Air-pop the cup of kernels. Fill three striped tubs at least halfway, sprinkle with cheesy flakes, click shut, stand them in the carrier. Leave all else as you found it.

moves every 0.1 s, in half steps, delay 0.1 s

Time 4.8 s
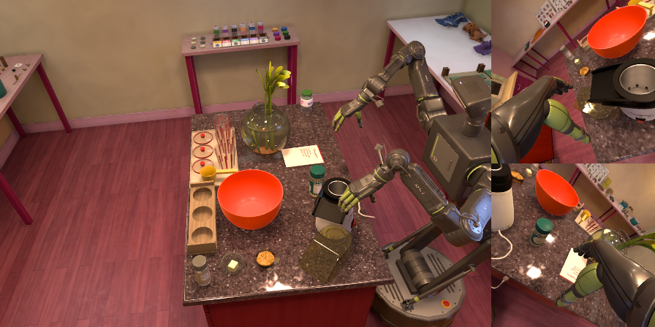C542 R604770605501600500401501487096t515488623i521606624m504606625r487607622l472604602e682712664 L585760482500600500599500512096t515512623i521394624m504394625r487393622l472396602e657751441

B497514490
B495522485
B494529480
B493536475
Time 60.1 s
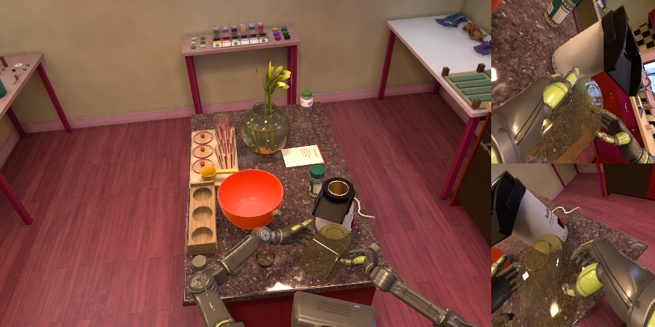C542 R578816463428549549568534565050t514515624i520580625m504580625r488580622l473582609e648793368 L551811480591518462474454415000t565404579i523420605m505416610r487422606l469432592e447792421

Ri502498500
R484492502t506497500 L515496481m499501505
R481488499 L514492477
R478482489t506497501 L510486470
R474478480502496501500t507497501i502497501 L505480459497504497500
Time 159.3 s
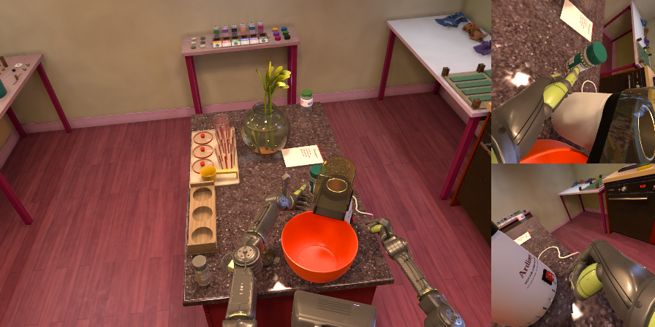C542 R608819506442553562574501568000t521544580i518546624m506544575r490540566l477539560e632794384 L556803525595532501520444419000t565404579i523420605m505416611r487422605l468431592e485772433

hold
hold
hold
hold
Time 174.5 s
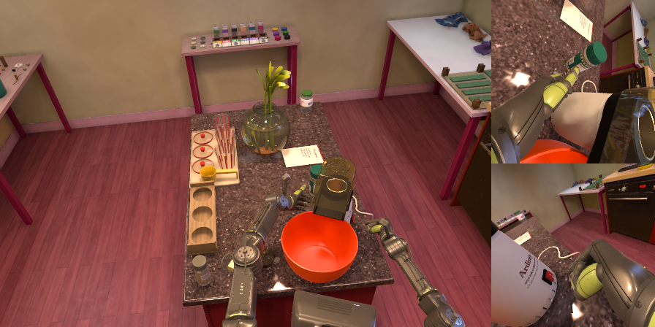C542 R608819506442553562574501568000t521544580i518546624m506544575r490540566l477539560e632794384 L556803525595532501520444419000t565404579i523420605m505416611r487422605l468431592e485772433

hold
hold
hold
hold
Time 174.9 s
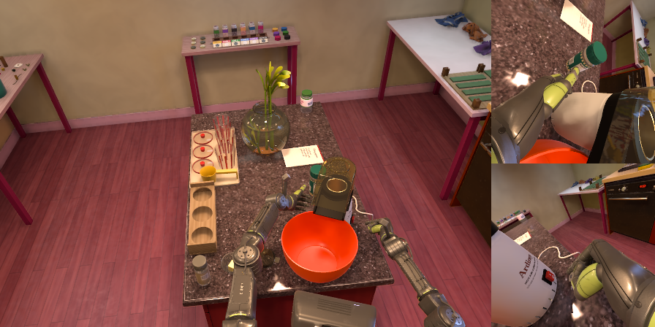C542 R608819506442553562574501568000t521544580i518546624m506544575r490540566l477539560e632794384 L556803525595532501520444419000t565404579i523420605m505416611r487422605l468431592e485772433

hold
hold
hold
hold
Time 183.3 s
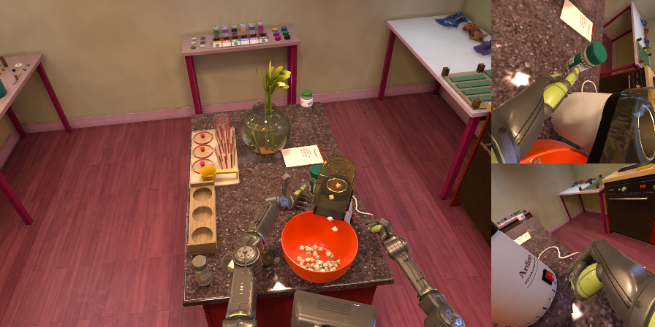C542 R608819506442553562574501568000t521544580i518546624m506544575r490540566l477539560e632794384 L556803525595532501520444419000t565404579i523420605m505416611r487422605l468431592e485772433

hold
hold
hold
hold
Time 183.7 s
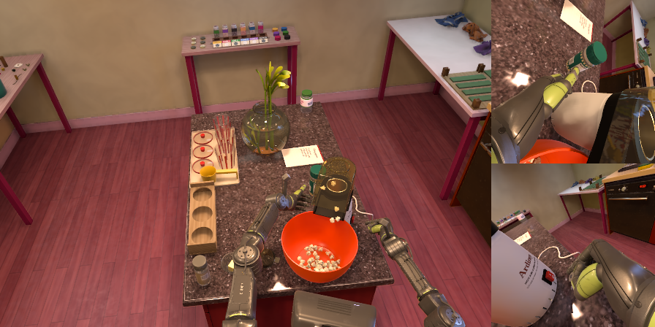C542 R608819506442553562574501568000t521544580i518546624m506544575r490540566l477539560e632794384 L556803525595532501520444419000t565404579i523420605m505416611r487422605l468431592e485772433

hold
hold
hold
hold
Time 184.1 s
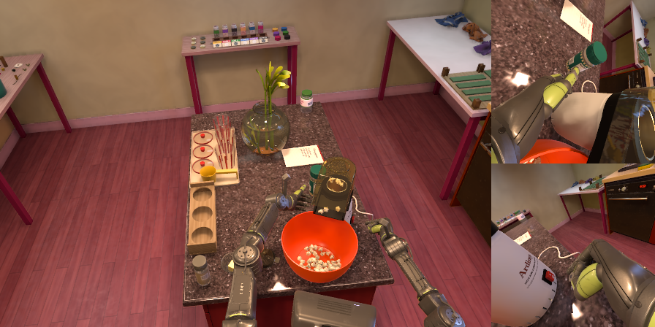C542 R608819506442553562574501568000t521544580i518546624m506544575r490540566l477539560e632794384 L556803525595532501520444419000t565404579i523420605m505416611r487422605l468431592e485772433

hold
hold
hold
hold
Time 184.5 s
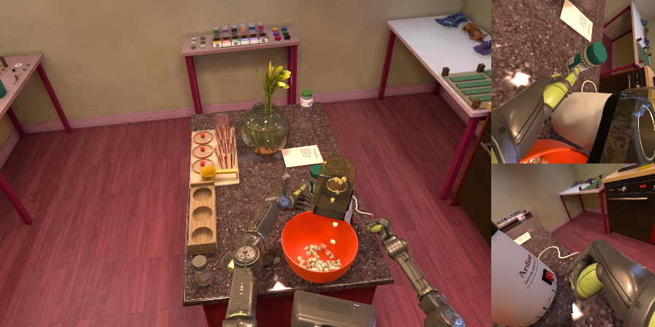C542 R608819506442553562574501568000t521544580i518546624m506544575r490540566l477539560e632794384 L556803525595532501520444419000t565404579i523420605m505416611r487422605l468431592e485772433

hold
hold
hold
hold
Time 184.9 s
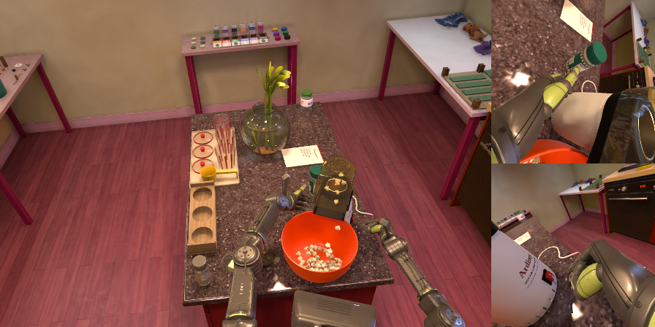C542 R608819506442553562574501568000t521544580i518546624m506544575r490540566l477539560e632794384 L556803525595532501520444419000t565404579i523420605m505416611r487422605l468431592e485772433

hold
hold
hold
hold
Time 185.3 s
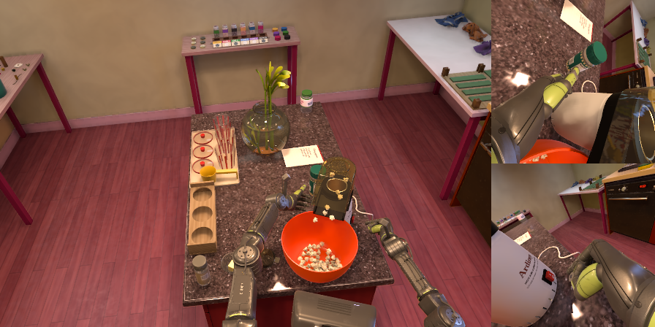C542 R608819506442553562574501568000t521544580i518546624m506544575r490540566l477539560e632794384 L556803525595532501520444419000t565404579i523420605m505416611r487422605l468431592e485772433

hold
hold
hold
hold
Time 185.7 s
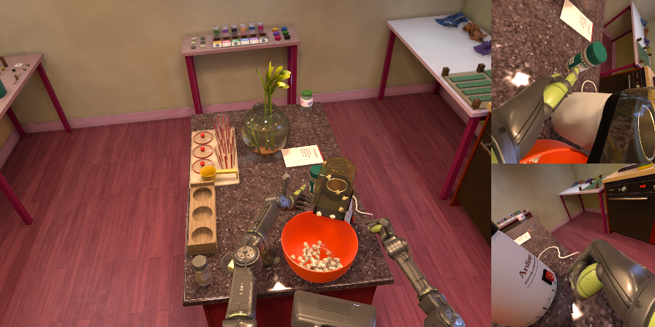C542 R608819506442553562574501568000t521544580i518546624m506544575r490540566l477539560e632794384 L556803525595532501520444419000t565404579i523420605m505416611r487422605l468431592e485772433

hold
hold
hold
hold
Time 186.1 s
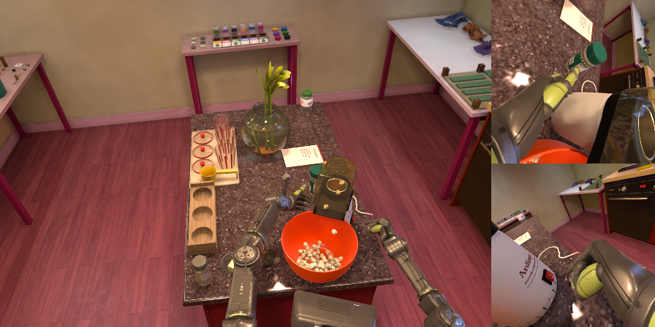C542 R608819506442553562574501568000t521544580i518546624m506544575r490540566l477539560e632794384 L556803525595532501520444419000t565404579i523420605m505416611r487422605l468431592e485772433

hold
hold
hold
hold
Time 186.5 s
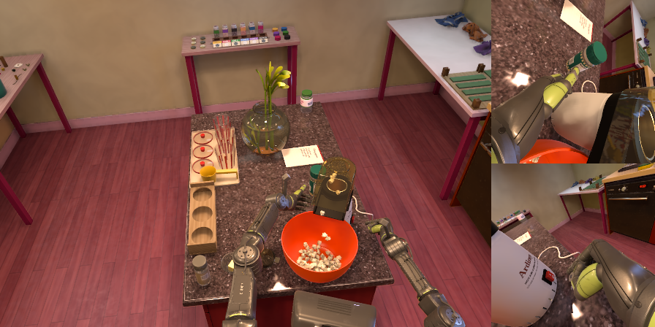C542 R608819506442553562574501568000t521544580i518546624m506544575r490540566l477539560e632794384 L556803525595532501520444419000t565404579i523420605m505416611r487422605l468431592e485772433

hold
hold
hold
hold
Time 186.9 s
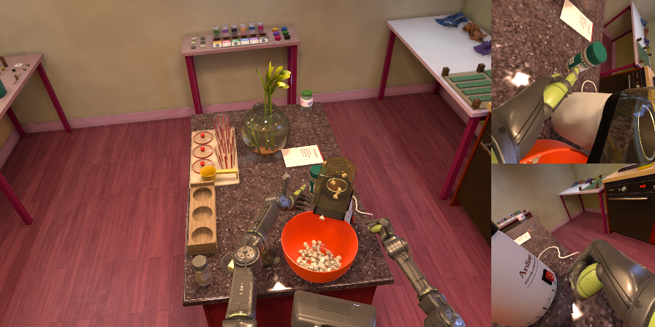C542 R608819506442553562574501568000t521544580i518546624m506544575r490540566l477539560e632794384 L556803525595532501520444419000t565404579i523420605m505416611r487422605l468431592e485772433

hold
hold
hold
hold
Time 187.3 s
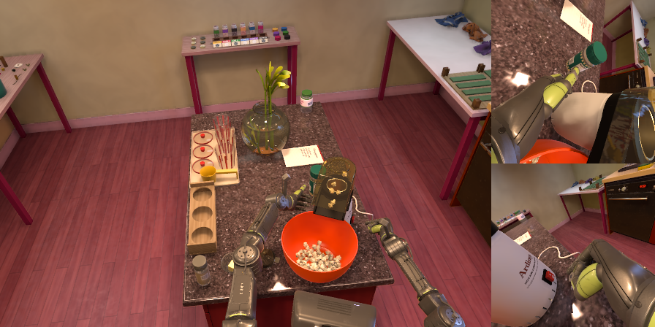C542 R608819506442553562574501568000t521544580i518546624m506544575r490540566l477539560e632794384 L556803525595532501520444419000t565404579i523420605m505416611r487422605l468431592e485772433

hold
hold
hold
hold
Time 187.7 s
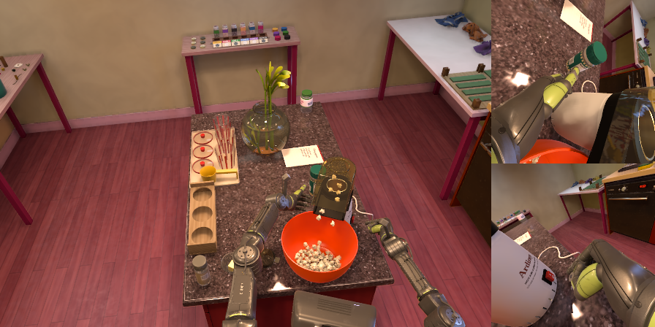C542 R608819506442553562574501568000t521544580i518546624m506544575r490540566l477539560e632794384 L556803525595532501519444419000t565404579i523420605m505416611r487422605l468431592e485772433

hold
hold
hold
hold
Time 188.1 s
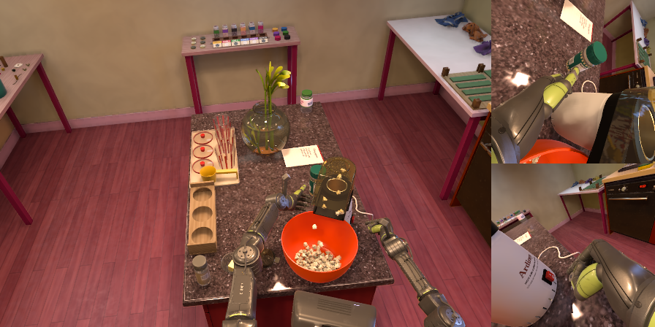C542 R608819506442553562574501568000t521544580i518546624m506544575r490540566l477539560e632794384 L556803525595532501520444419000t565404579i523420605m505416611r487422605l468431592e485772433

hold
hold
hold
hold
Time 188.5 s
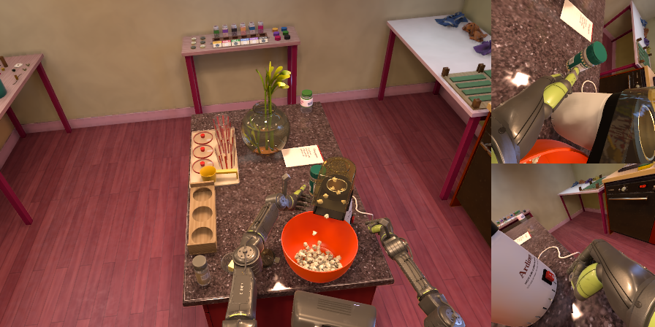C542 R608819506442553562574501568000t521544580i518546624m506544575r490540566l477539560e632794384 L556803525595532501520444419000t565404579i523420605m505416611r487422605l468431592e485772433

hold
hold
hold
hold
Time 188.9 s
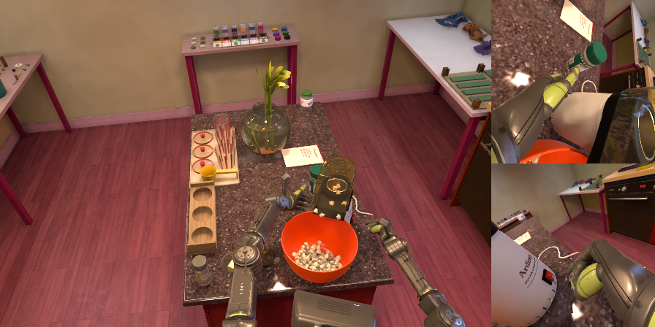C542 R608819506442553562574501568000t521544580i518546624m506544575r490540566l477539560e632794384 L556803525595532501520444419000t565404579i523420605m505416611r487422605l468431592e485772433

hold
hold
hold
hold
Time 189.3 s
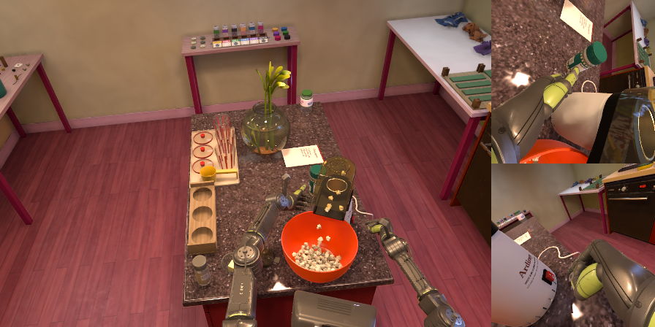C542 R608819506442553562574501568000t521544580i518546624m506544575r490540566l477539560e632794384 L556803525595532501520444419000t565404579i523420605m505416611r487422605l468431592e485772433

hold
hold
hold
hold
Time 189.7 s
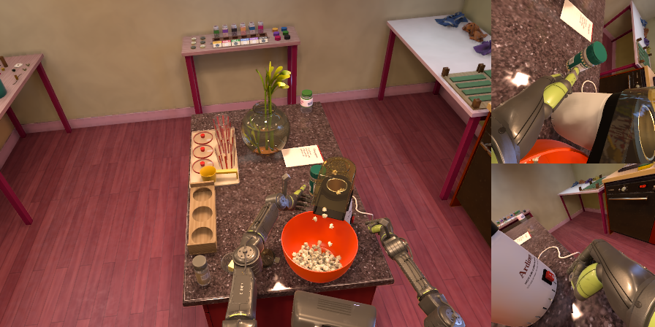C542 R608819506442553562574501568000t521544580i518546624m506544575r490540566l477539560e632794384 L556803525595532501520444419000t565404579i523420605m505416611r487422605l468431592e485772433

hold
hold
hold
hold
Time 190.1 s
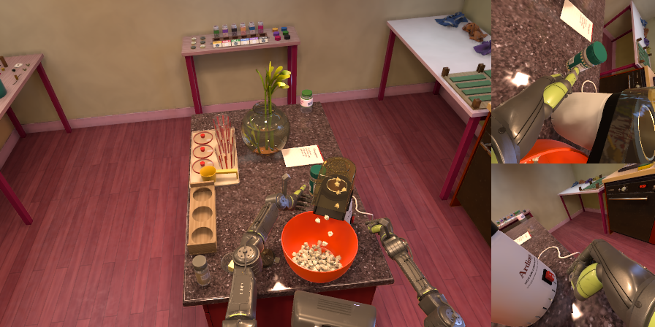C542 R608819506442553562574501568000t521544580i518546624m506544575r490540566l477539560e632794384 L556803525595532501520444419000t565404579i523420605m505416611r487422605l468431592e485772433

hold
hold
hold
hold
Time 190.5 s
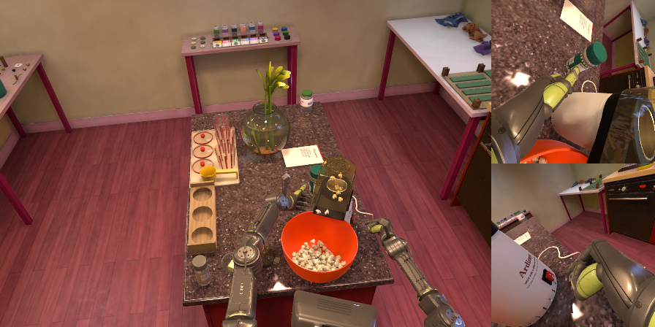C542 R608819506442553562574501568000t521544580i518546624m506544575r490540566l477539560e632794384 L556803525595532501520444419000t565404579i523420605m505416611r487422605l468431592e485772433

hold
hold
hold
hold
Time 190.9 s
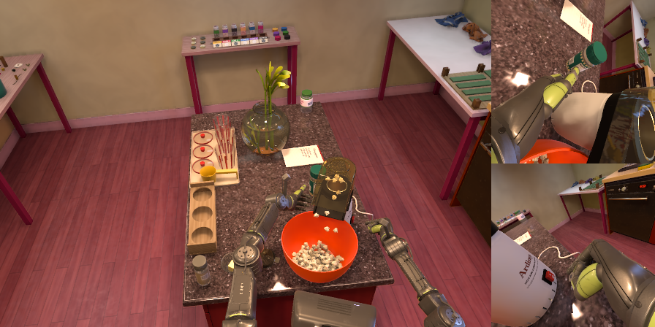C542 R608819506442553562574501568000t521544580i518546624m506544575r490540566l477539560e632794384 L556803525595532501520444419000t565404579i523420605m505416611r487422605l468431592e485772433

hold
hold
hold
hold
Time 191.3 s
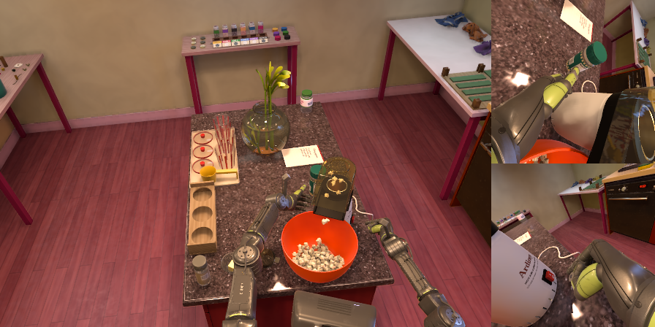C542 R608819506442553562574501568000t521544580i518546624m506544575r490540566l477539560e632794384 L556803525595532501520444419000t565404579i523420605m505416611r487422605l468431592e485772433

hold
hold
hold
hold
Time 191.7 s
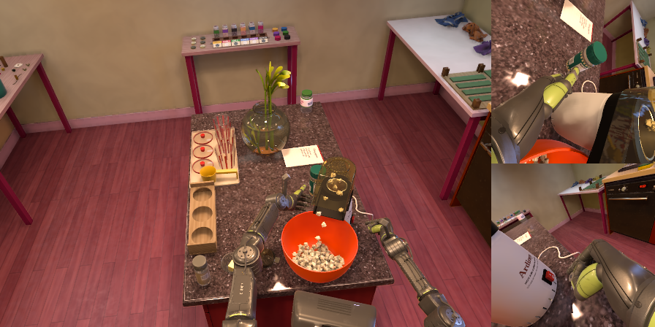C542 R608819506442553562574501568000t521544580i518546624m506544575r490540566l477539560e632794384 L556803525595532501520444419000t565404579i523420605m505416611r487422605l468431592e485772433

hold
hold
hold
hold
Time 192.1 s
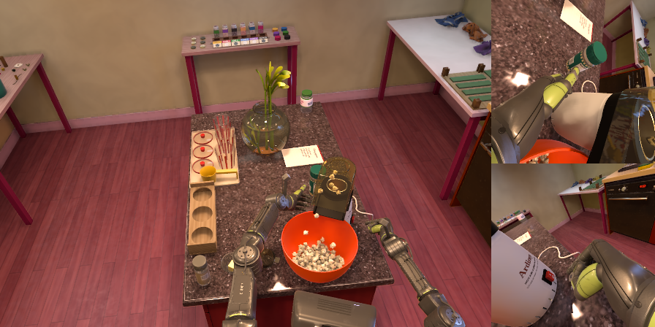C542 R608819506442553562574501568000t521544580i518546624m506544575r490540566l477539560e632794384 L556803525595532501520444419000t565404579i523420605m505416611r487422605l468431592e485772433

hold
hold
hold
hold
